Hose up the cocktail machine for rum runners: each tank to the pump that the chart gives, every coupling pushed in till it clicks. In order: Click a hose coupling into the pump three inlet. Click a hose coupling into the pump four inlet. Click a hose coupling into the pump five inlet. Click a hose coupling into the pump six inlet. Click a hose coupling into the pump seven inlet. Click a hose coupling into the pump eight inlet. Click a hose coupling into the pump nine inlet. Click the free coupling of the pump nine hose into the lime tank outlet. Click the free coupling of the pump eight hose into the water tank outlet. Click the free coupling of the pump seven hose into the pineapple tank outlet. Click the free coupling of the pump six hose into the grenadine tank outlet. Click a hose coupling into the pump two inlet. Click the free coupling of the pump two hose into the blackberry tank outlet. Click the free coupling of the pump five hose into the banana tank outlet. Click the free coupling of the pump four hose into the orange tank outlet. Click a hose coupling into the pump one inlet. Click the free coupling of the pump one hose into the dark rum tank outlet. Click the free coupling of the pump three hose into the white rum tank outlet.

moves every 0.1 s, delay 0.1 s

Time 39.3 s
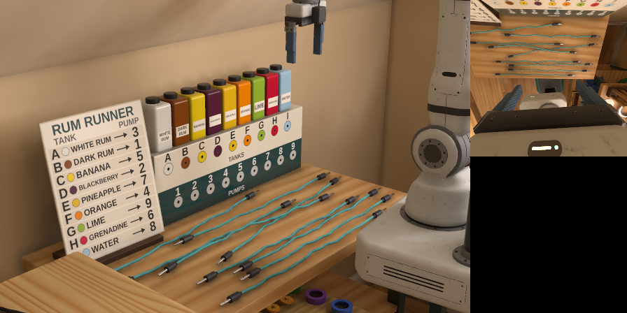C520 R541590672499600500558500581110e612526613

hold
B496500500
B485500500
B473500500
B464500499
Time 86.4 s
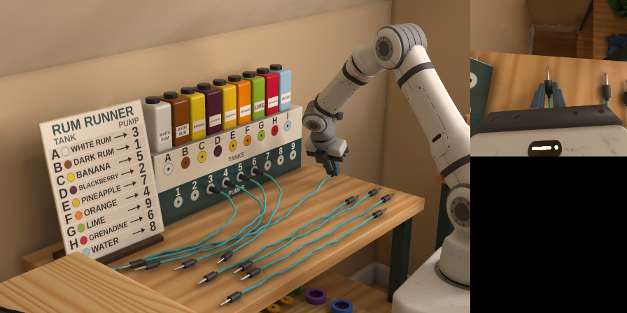C520 R569688741525587543586500450014e593581656

R477474492499465500500
R470484489499464500500
R467491488500463501500
R467495486500464501500
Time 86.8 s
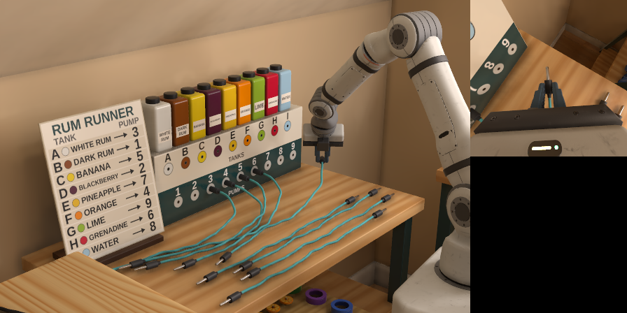C520 R559679738502587550600499498014e599573647

R470497487500466500500
R471498489500468500500
R472500492499470501500
R473502494499471501500
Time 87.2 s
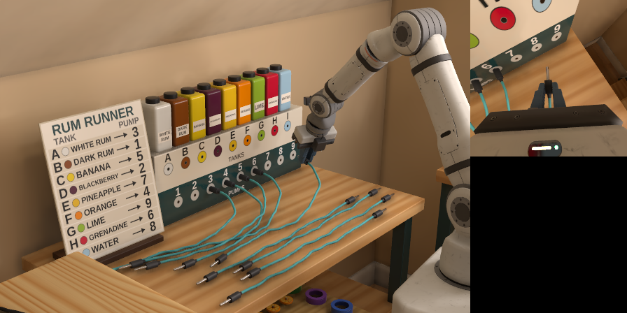C520 R546677733478587545589499545014e600571645

R473507497500474500500
R472513503500479500500
R475517507500485500500
R483516508
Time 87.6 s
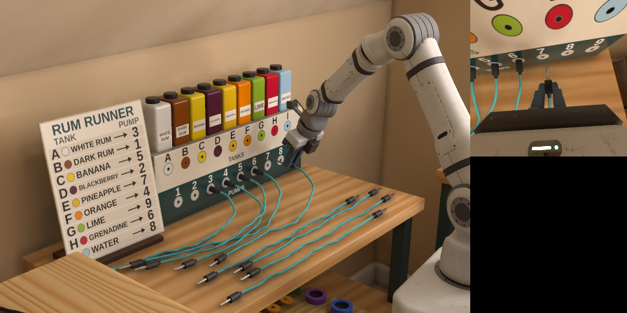C520 R535681732465587535570500572014e597574649

R491510506
R497504503
hold
hold
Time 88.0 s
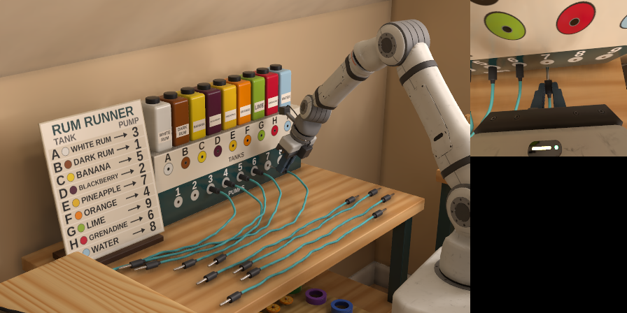C520 R531685735463587534567500574014e594579653

hold
hold
hold
hold
R498499502499499500500
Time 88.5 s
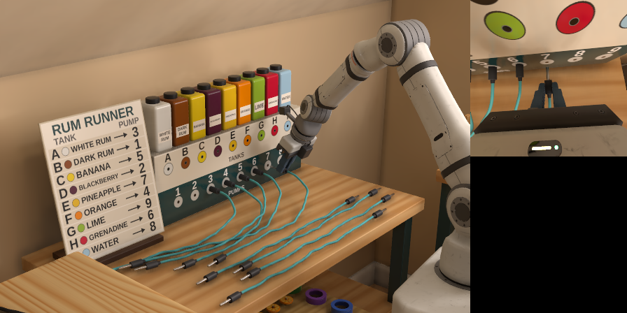C520 R531685735463587534567499574014e594579653

R496499504
R494499506
R493500507
R492499508
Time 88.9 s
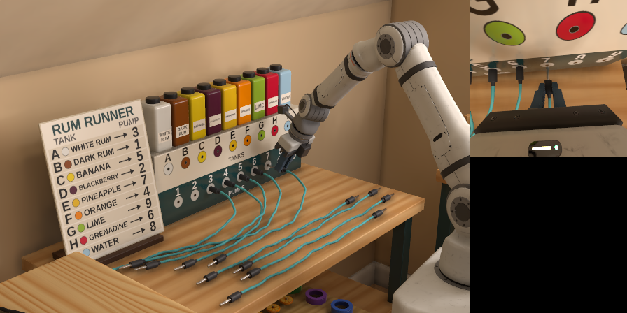C520 R530685736463587532566500575014e593580655

R491500508
R490500509
R488500510
R488500510
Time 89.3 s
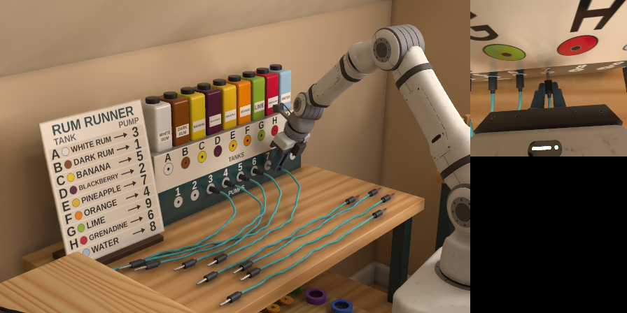C520 R527685739463587532566500575014e591582657

R487499511
R489500509
R495499504
R498499501
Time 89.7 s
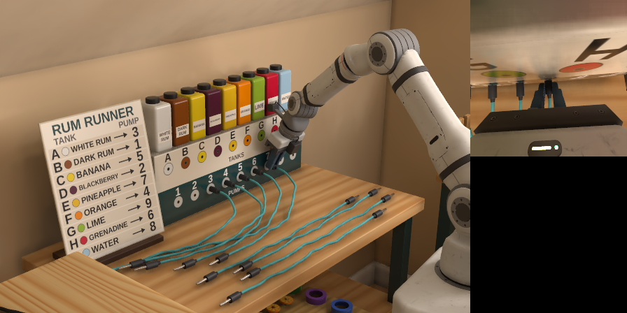C520 R524685741464588531566500575014e589585658

R501499499
hold
R501499498
hold
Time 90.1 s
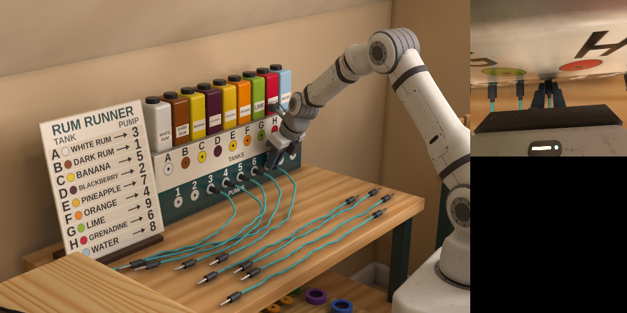C520 R524685741463587533566500575014e590584658

hold
R500499500
hold
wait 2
R500499500500500500510
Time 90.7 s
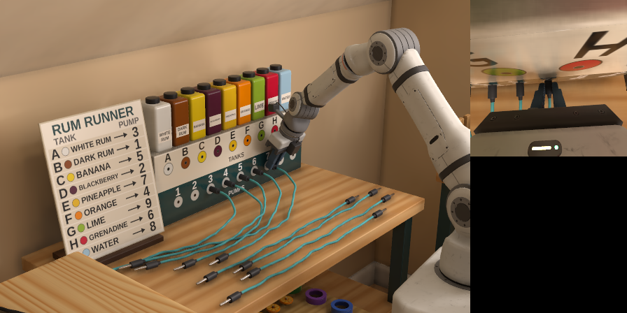C520 R524685741463587532566500575014e590584658

R500499500500500500509
hold
hold
R502496498
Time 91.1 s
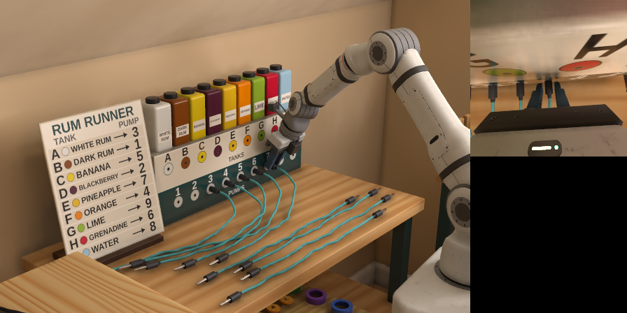C520 R524685741463587532566500575023e590584658

R504486496
R509476492500502500500
R517470487500509500500
R524471483500517500500
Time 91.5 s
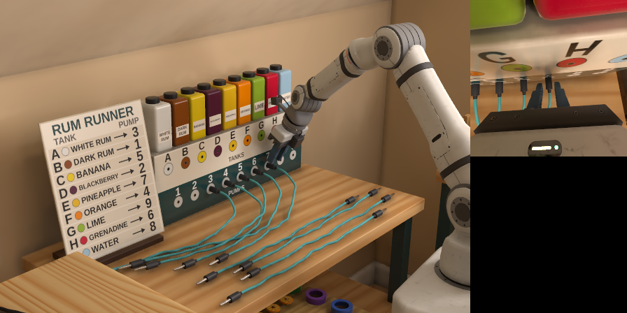C520 R527678739464587533568500573023e592581655

R528480481500524500500
R531491481500529499500
R533498479500531499500
R534501478501531499500
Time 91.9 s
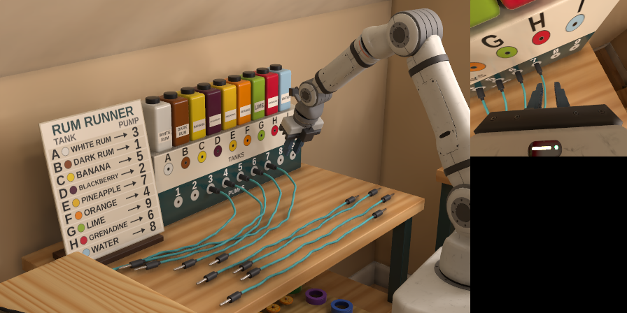C520 R539671731478587544590500544023e598571644

R536503476501533499500
R538504475500535500500
R540504473500536500500
R541505472500537499500
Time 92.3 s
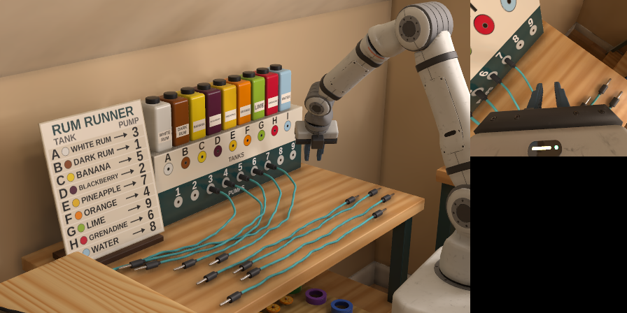C520 R555672721501587550600500497023e601566636

R540507472500537499500
R540510471500537499500
R535516475500531499500
R526523480500523499500
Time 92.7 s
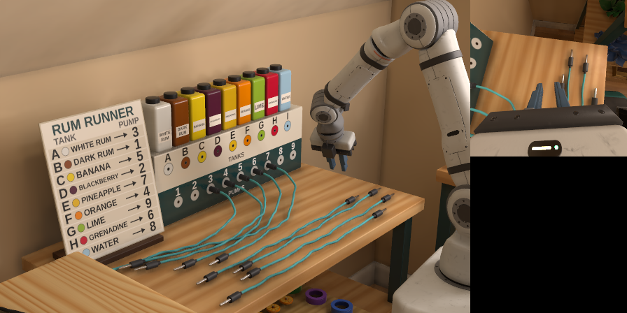C520 R571675710526587543585500448023e602564632

R515524488500514500500
R506520494
R502512498
hold
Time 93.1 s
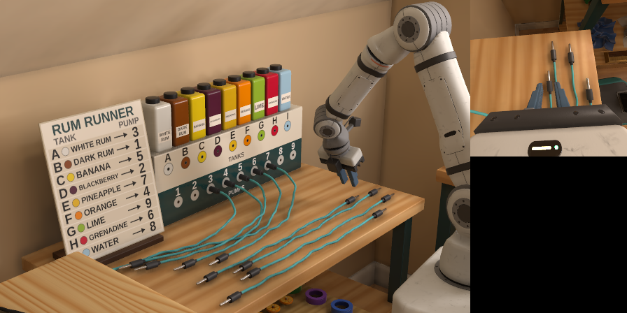C520 R577684705533586538576500434023e600566635

R500501500
hold
hold
hold
R501507501
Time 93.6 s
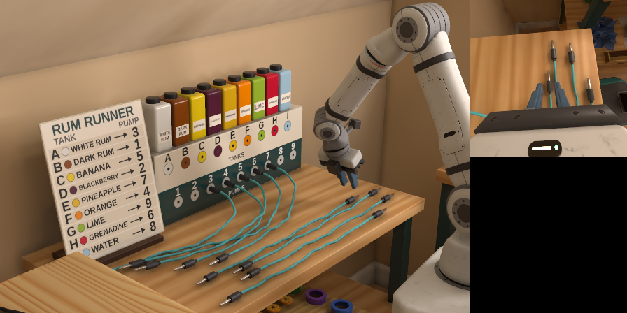C520 R577685705533586538576500435023e599567635

R501515502499501500500
R500521502
R500522501
R500519500
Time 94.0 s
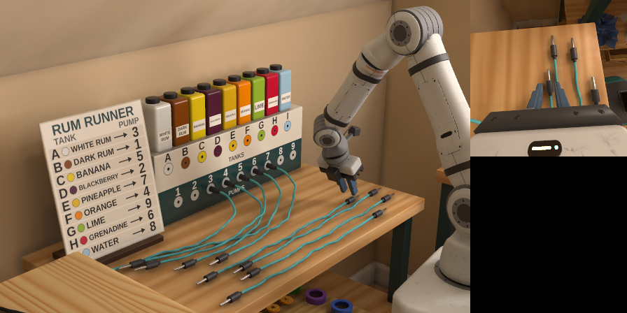C520 R577692706533587537575500434023e596569639

R500514500
R500507500
hold
hold
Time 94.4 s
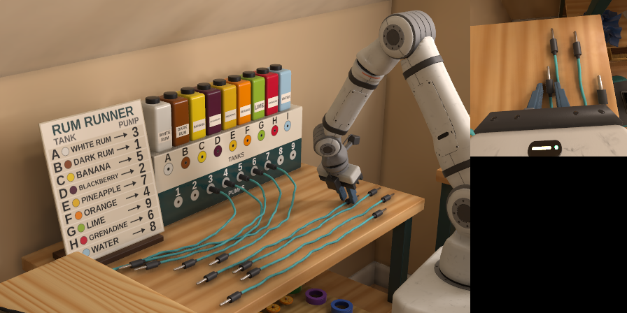C520 R577697706533587537575500434023e594572642

hold
hold
R501501500500500500477
hold
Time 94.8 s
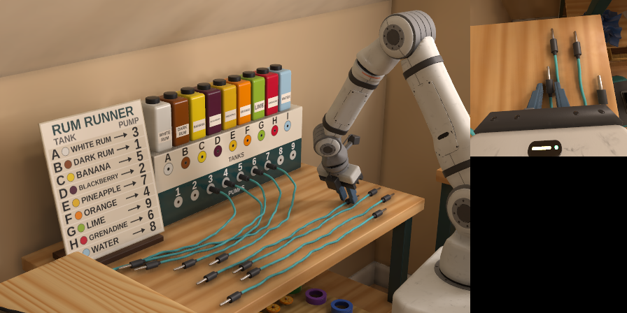C520 R577697706533587537575500434023e594572642

hold
hold
hold
hold
R500494500
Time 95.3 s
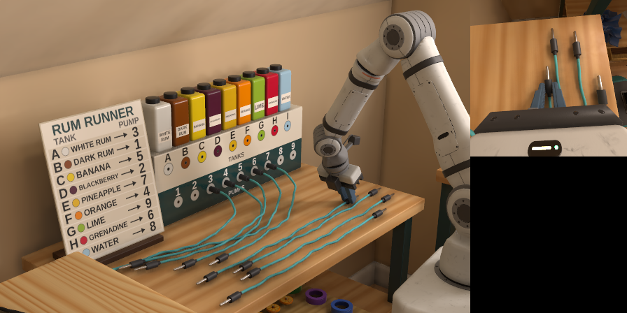C520 R577697706533587537575500434014e594572642

R500482501
R497469504
R494460509
R486462520500497499500
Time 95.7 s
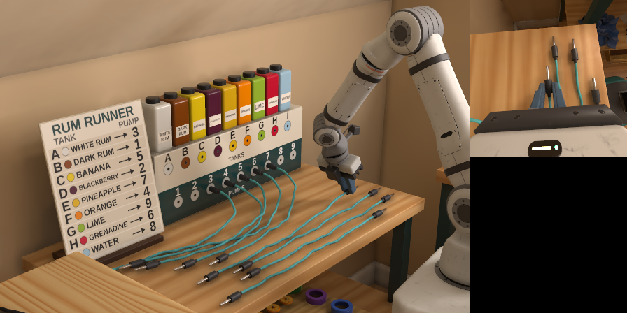C520 R576688707533587537575500434014e597569639

R477472534500492499500
R473484539500482500500
R477493533500472501500
R481496525501465501500
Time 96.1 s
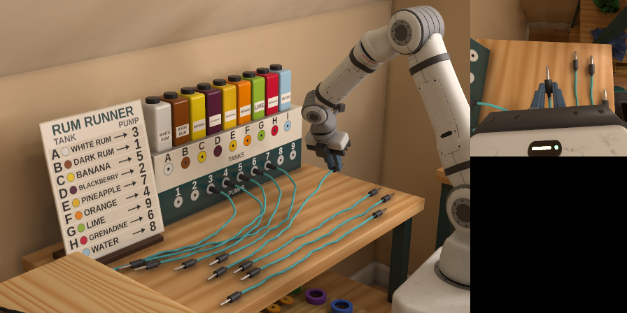C520 R567677720526587542586499449014e598569639

R481497523501463501500
R481498522500463501500
R482498520500465501500
R483498517500467500500
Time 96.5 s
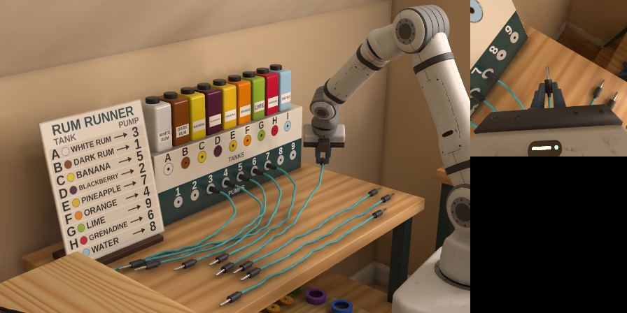C520 R559676730501587550600499499014e600569641

R484499515500470500500
R486500514500473500500
R487501513500474501500
R487503512500474500500
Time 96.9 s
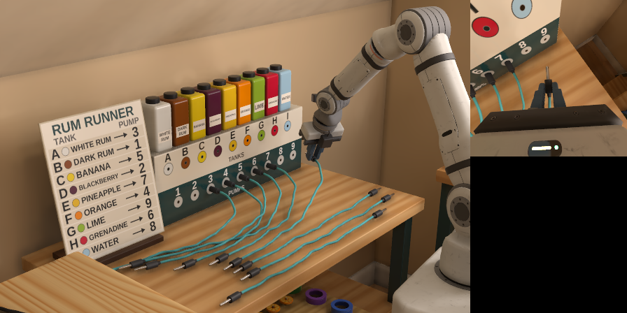C520 R553676736481587546592499539014e602570645

R486504512500474500500
R484509513500476500500
R482516516500480501500
R483520515500487501500
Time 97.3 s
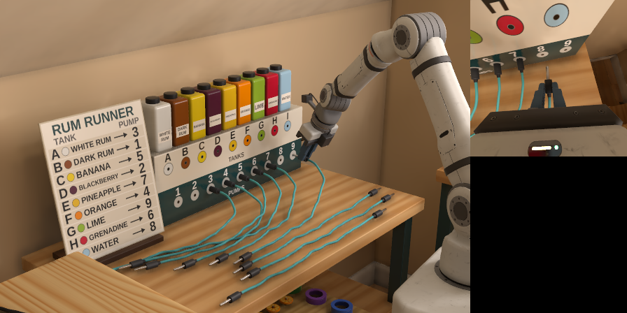C520 R546679742466587536573500569014e602574652

R488517511
R493510505
hold
hold
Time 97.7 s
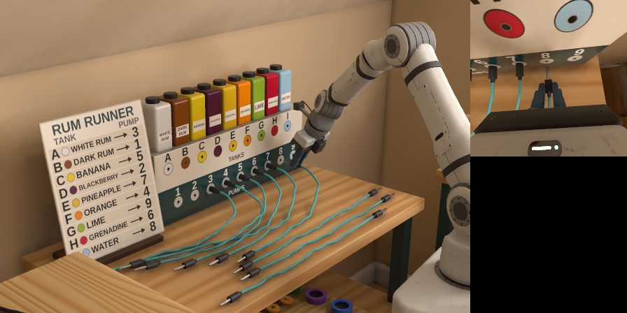C520 R542685745463587533567500574014e599581659

hold
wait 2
R498498503500499499500
R496497505500498499500
R494498506
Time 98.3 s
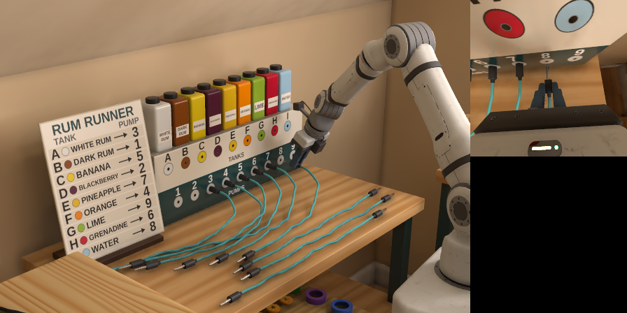C520 R541685746463587533567500574014e598581659

R493500506
R492500508
R491500509
R490500509
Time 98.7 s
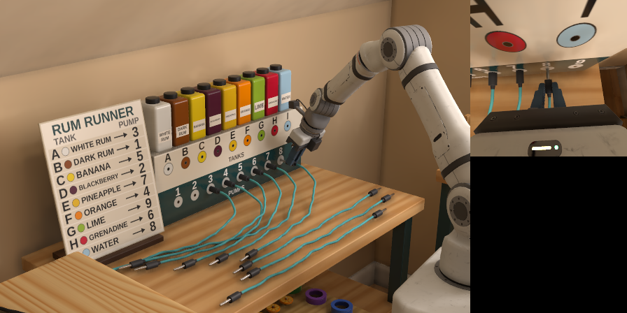C520 R538684749463587533566499575014e597583661

R488499511
R489500511
R487499512
hold
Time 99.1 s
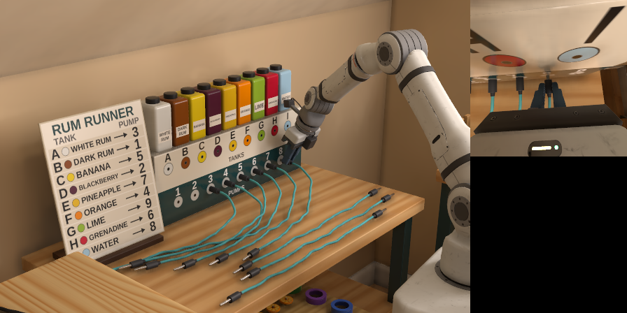C520 R536684751464588531566500575014e595586663

hold
R498499502
R501499500
R502499499
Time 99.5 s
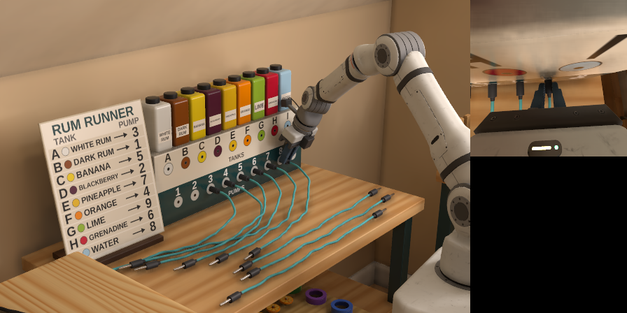C520 R534685752464588532566500575014e594587664

hold
hold
R500499500
hold
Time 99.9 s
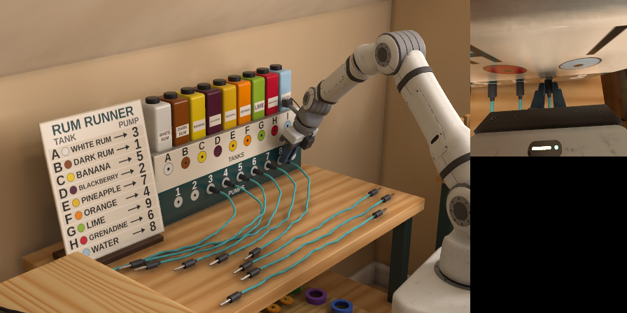C520 R534685752463587533566499575014e595586663

hold
hold
R501499500500500500510
R501499500500500500509
hold
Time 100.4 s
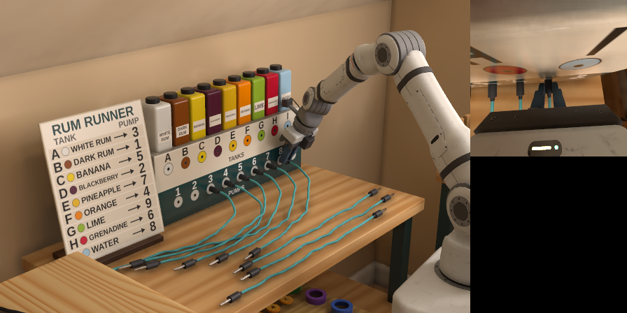C520 R534685752463587533566500575015e595586663

R500500499
R500500499
R502491498
R506480495
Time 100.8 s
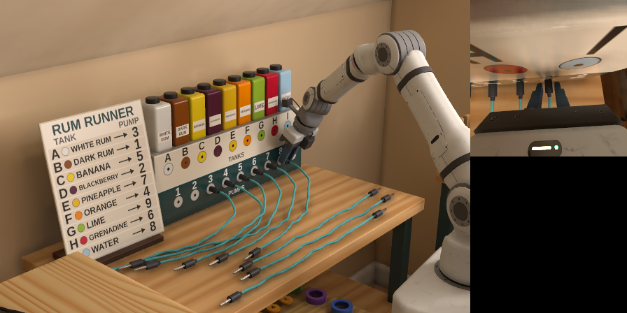C520 R534684752463587533566500575023e595586663

R514471490500506500500
R522469486500513500500
R530475483500522500500
R537486480500529500500
